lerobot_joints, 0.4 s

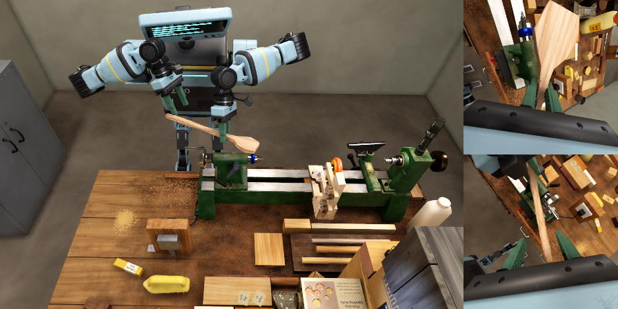R joints 128 19 -64 100 -83 95 19, 435 8 434, 30 35 -89, 90 -41 14, 60. L joints -23 145 64 104 -78 74 -49, 528 171 373, 45 2 -89, 83 -38 41, 17. Torso joints 454. Camera 1287 202 1154, -66 0 -75, -1 100 1
{"right_j1.pos": 128.5, "right_j2.pos": 19.0, "right_j3.pos": -64.3, "right_j4.pos": 100.5, "right_j5.pos": -83.2, "right_j6.pos": 94.9, "right_j7.pos": 18.7, "right_grip.pos": 55, "left_j1.pos": -22.7, "left_j2.pos": 145.3, "left_j3.pos": 64.3, "left_j4.pos": 104.0, "left_j5.pos": -77.7, "left_j6.pos": 73.8, "left_j7.pos": -48.7, "left_grip.pos": 15, "t1.pos": 454.2}

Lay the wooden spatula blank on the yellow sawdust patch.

{"right_j1.pos": 125.5, "right_j2.pos": 18.3, "right_j3.pos": -66.5, "right_j4.pos": 101.0, "right_j5.pos": -86.5, "right_j6.pos": 92.4, "right_j7.pos": 18.5, "right_grip.pos": 39, "left_j1.pos": -22.7, "left_j2.pos": 145.3, "left_j3.pos": 64.4, "left_j4.pos": 103.9, "left_j5.pos": -77.6, "left_j6.pos": 73.9, "left_j7.pos": -48.7, "left_grip.pos": 0, "t1.pos": 454.2}
